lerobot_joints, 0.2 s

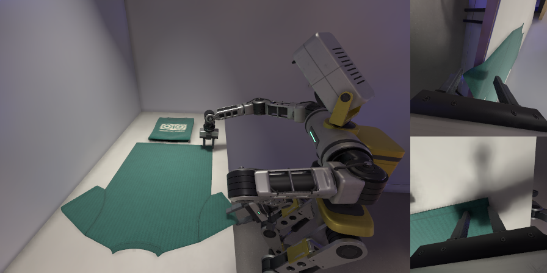R joints 77 40 -89 58 -95 78 -82, 558 -330 14, 0 0 -100, -99 -17 0, 40. L joints 86 11 -146 131 16 -103 63, 352 137 0, 81 14 -57, 56 9 82, 71. Torso joints 385. Base. Camera 362 683 685, 18 -85 -50, -97 -22 2
{"right_j1.pos": 76.8, "right_j2.pos": 40.1, "right_j3.pos": -89.2, "right_j4.pos": 57.8, "right_j5.pos": -94.6, "right_j6.pos": 78.0, "right_j7.pos": -81.6, "right_grip.pos": 37, "left_j1.pos": 85.6, "left_j2.pos": 11.2, "left_j3.pos": -145.7, "left_j4.pos": 130.5, "left_j5.pos": 15.9, "left_j6.pos": -103.2, "left_j7.pos": 62.9, "left_grip.pos": 64, "t1.pos": 385.1, "forward.pos": 0.0, "left.pos": 0.0, "turn_left.pos": 0.0}

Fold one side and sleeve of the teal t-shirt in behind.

{"right_j1.pos": 76.6, "right_j2.pos": 39.9, "right_j3.pos": -89.3, "right_j4.pos": 57.5, "right_j5.pos": -94.6, "right_j6.pos": 77.9, "right_j7.pos": -81.8, "right_grip.pos": 37, "left_j1.pos": 86.0, "left_j2.pos": 11.4, "left_j3.pos": -145.7, "left_j4.pos": 131.0, "left_j5.pos": 15.9, "left_j6.pos": -103.3, "left_j7.pos": 62.9, "left_grip.pos": 57, "t1.pos": 385.1, "forward.pos": 0.0, "left.pos": 0.0, "turn_left.pos": 0.0}
